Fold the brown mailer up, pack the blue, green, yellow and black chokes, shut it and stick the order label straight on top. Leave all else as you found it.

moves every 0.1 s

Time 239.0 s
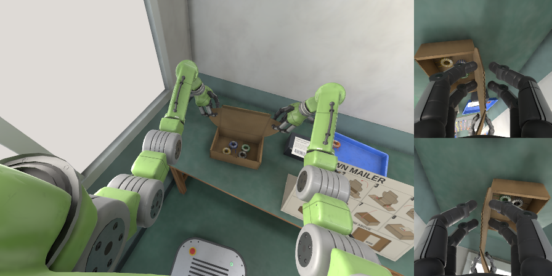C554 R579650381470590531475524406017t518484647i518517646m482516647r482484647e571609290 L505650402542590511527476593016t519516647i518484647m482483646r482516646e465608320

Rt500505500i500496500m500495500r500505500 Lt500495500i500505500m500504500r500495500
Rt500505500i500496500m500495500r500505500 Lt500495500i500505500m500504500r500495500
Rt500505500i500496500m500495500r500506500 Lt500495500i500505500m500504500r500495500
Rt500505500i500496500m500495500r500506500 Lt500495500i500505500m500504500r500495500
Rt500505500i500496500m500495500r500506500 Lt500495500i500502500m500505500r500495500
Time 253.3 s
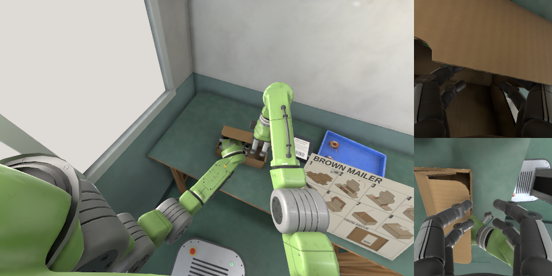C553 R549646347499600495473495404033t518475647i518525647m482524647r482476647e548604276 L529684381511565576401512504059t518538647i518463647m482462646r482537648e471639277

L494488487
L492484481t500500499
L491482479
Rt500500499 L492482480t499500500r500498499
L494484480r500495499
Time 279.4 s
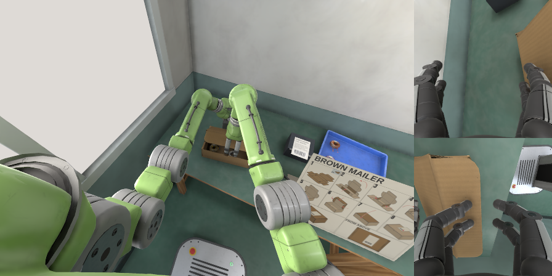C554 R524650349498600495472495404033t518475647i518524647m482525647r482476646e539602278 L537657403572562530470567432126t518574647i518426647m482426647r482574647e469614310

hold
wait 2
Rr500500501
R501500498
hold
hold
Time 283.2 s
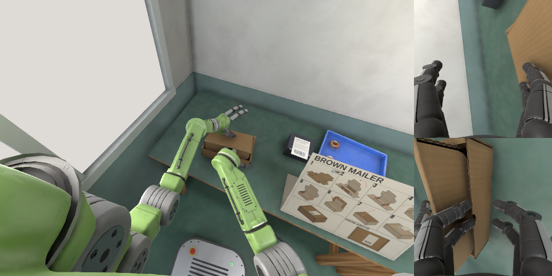C553 R523680351515584551477554419029t518477646i518522646m482522646r482480645e542633247 L535658391576542550469591471126t519572647i518426647m482426647r482574647e463632286

R532480487t500508498i500489497m500489497r500507498 L502511494503503505500t499518491
R537477489t500498501i500504502m500504502r500496502 L502506495503502505500
R524484494 Lt500507496
L500503497t500505498
Lt501503499
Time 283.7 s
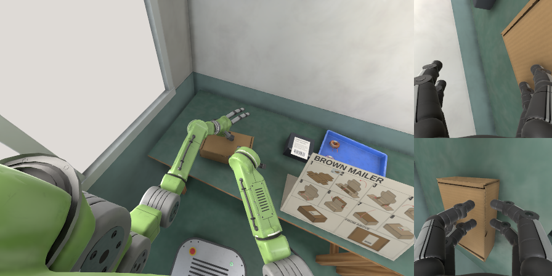C553 R535672347514585551476553419025t518479646i518520647m482520646r482480646e545632241 L535660389574544550464590475126t517583643i518426647m482426647r482574647e463632285

Lt501501500
Lt501500500
L500502499501500500500t501499500
Lt501498500
L501502499t501497501
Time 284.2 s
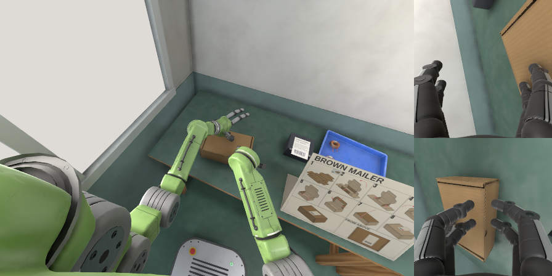C553 R535672347515585551476553419026t518479646i518521647m482521647r482479647e546632241 L535661389574544550463590475126t518580644i518426647m482426647r482574647e463633285

Lt501497501
Lt500497501
R501499499 L500499499500500500500t500497501
R508492499 L500500498501500501500
R518484500 L499502498502501501500
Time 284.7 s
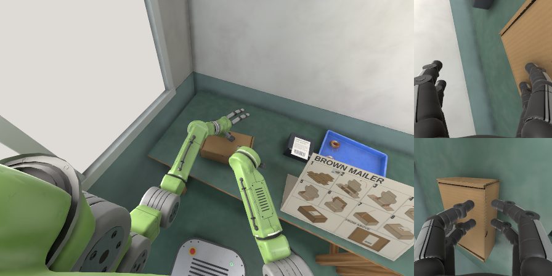C553 R537671347515585551476553419026t518479646i518521647m482521647r482479647e546632241 L535661389574545550463589475126t519575646i518426647m482426647r482574647e463633284

R529476503 L499507498
R535472505 L500512499501500500500t499499501
R526479504 L500513499
R511492502 Lt499504499r500504498
L501503499t499507498r500508497
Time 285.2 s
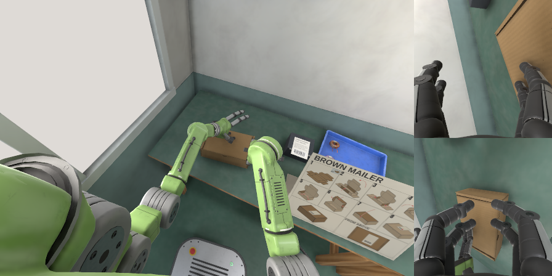C553 R549661349515585551476553419026t518479646i518521647m482521647r482479647e547629244 L535663389574544551462590477125t519567649i518426647m482426647r482567649e463633285

L501493499t499509497r500510496
L501482499500500500500t500510497r500511496
L500473498t500508497
R499498498 L499477497t501500500r500500499
Lt500497501r500497501
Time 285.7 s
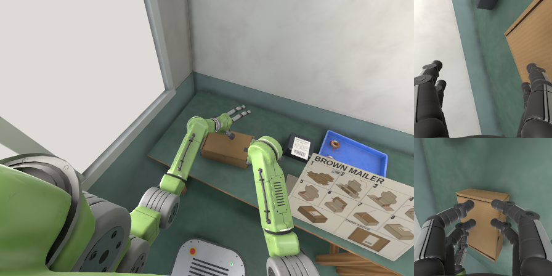C553 R549661348515585551476553419026t518479646i518521647m482521647r482479647e547629243 L535655388574545550462589477126t518578646i518426647m482426647r482577645e463632284

hold
hold
Lt500499500
hold
hold
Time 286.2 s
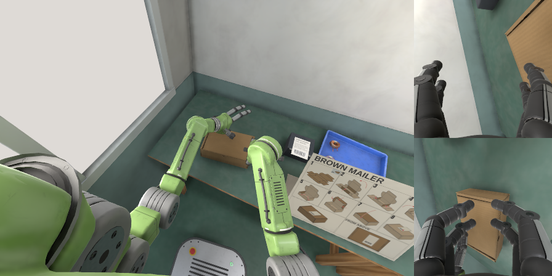C553 R549661349515585551476553419026t518479646i518521647m482521647r482479647e547629243 L535655388574545550462589477126t518574647i518426647m482426647r482575646e463632284

L500499499
hold
hold
hold
R500499499 L500499499
Re500503502 Le500503501
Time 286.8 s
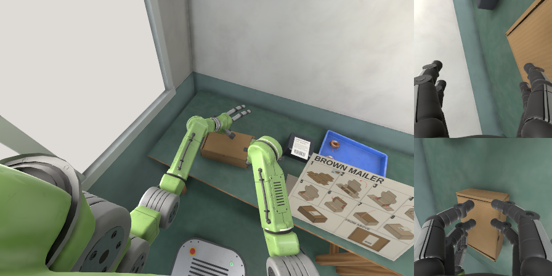C553 R549661349515585551476553419026t518479646i518521647m482521647r482479647e547629243 L535654388574544550462590477126t518574647i518426647m482426647r482574646e463631284

Re500507503 Le501507501
Re499510505 L500499499e501510502
Re499511505 L500498499e501512503
Re499511506 Le501512503
Re499510506 Le501511503
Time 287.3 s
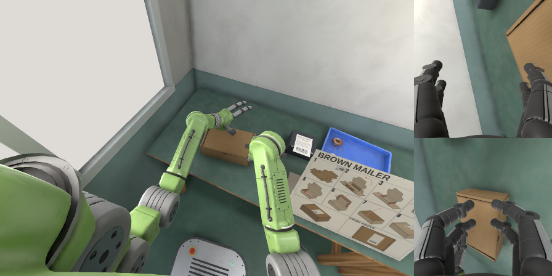C553 R549654349515585551476553419026t518479646i518521647m482521647r482479647e547628244 L535648388574545550462589477126t518574647i518426647m482426647r482574646e463630284

Re499508505 Le501509503
Re499507505 Le501508502
R500499499e499506504 Le501507502
Re499505504 Le501506502
Re499504504 Le501505502
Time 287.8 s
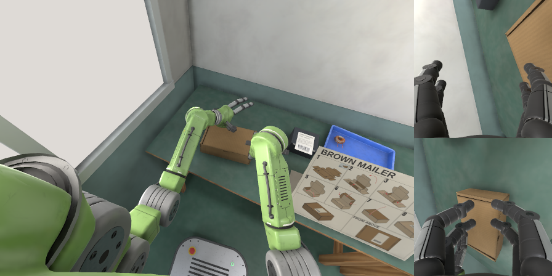C553 R549650349515585551476553419026t518479646i518521647m482521647r482479647e547627246 L535643388574545550462589477126t518574647i518426647m482426647r482574646e463630285

Re499504503 Le501504502
Re499503503 Le501503502
Re499503502 Le501503502
Re499503502 Le501503502
Re499502502 L500500499e501503502
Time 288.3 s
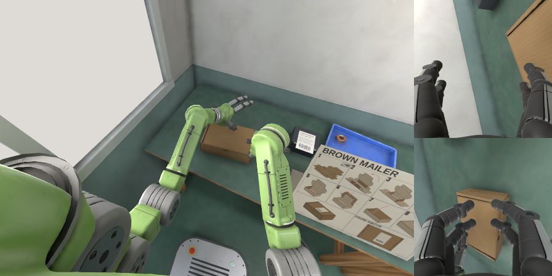C553 R549647349515585551476553419026t518479646i518521647m482521647r482479647e547626247 L535641388574545550462590477126t518574647i518426647m482426647r482574646e463630285

Re499502502 Le501502501
Re499502502 Le501501501
Re499501502 Le501501501
Re499501501 Le501501501
Re499501501 Le501501501
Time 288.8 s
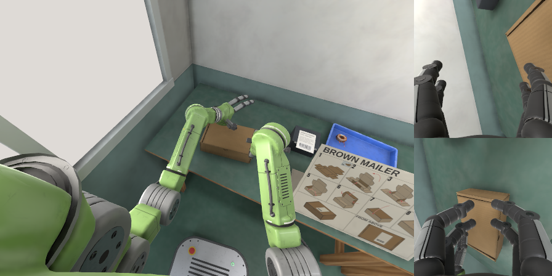C553 R549646349515585551476553419026t518479646i518521647m482521647r482479647e547626247 L535640388574545550462590477126t518574647i518426647m482426647r482574646e463629286

Re499501501 Le501501501
R500500499 Le501505502
hold
hold
hold
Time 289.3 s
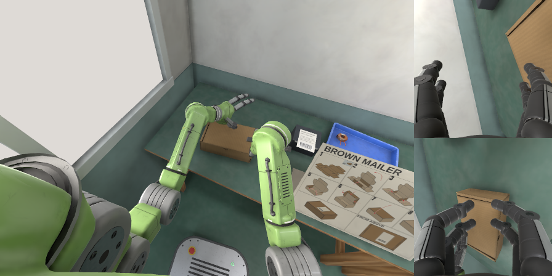C553 R549645349515585551476553419026t518479646i518521647m482521647r482479647e547626248 L535638388574544550462590477126t518574647i518426647m482426647r482574646e463629286

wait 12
R500499499
Re500503503 L500498499e501503502
Re500506504 Le501507503
Re500508505 L500499499e501509503
Re500507505 L500500499e501508503
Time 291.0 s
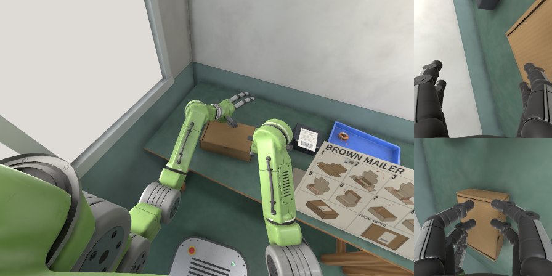C553 R549642349515585551476553419026t518479646i518521647m482521647r482479647e546625249 L535635388574544550462590477126t518574647i518426647m482426647r482574646e464629287

Re500504503 Le501506503
hold
hold
hold
B500503500
